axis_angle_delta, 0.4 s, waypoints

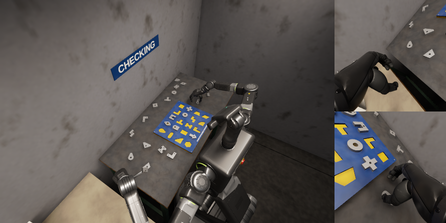R 467 -462 902, 0 0 -100, 88 48 0, 49, tips 15 15 125, 24 78 125, 6 79 126, -10 41 64, -22 39 57. L 331 418 1068, 0 0 -100, -98 18 0, 44, tips 15 -17 124, 24 -76 125, 7 -76 125, -10 -40 66, -21 -39 59. Base. Camera -86 518 2050, 44 -48 -76, -75 -66 -3

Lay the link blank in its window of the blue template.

right position: -0.1 -3.7 -1.9; rotation: 0.02 0.00 -1.00 9.5; gripper: 4.9; thumb: 0.0 0.0 0.0; index: 0.0 0.0 0.0; middle: 0.0 0.0 0.0; ring: 0.0 -0.1 0.2; little: 0.1 0.0 0.2
left position: 0.0 0.0 0.0; gripper: 4.3; thumb: 0.0 0.1 0.0; middle: 0.0 0.0 0.0; ring: 0.0 0.0 0.0; little: 0.0 0.0 0.0
